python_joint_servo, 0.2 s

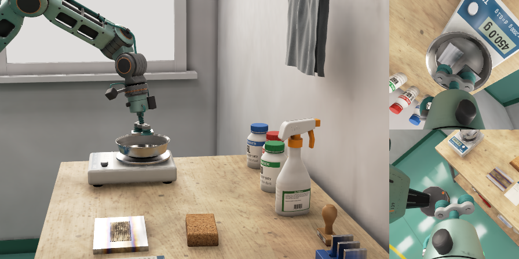R joints 145 27 62 97 30 -59 89, 471 -33 352, -10 56 -82, 96 26 6, 40. L joints 135 6 -50 97 -45 -27 57, 528 506 123, 24 -3 -97, -91 34 -23, 0. Torso joints 663. Camera 1582 -656 521, -58 77 -24, 80 60 0
right.servo_j([2.526, 0.467, 1.081, 1.696, 0.531, -1.028, 1.562])
right.gripper.move(0.040)
left.servo_j([2.362, 0.109, -0.876, 1.696, -0.791, -0.467, 1.004])
left.gripper.move(0.000)
torso.move(0.663)

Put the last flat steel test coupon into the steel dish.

left.servo_j([2.375, 0.126, -0.876, 1.718, -0.801, -0.422, 0.983])
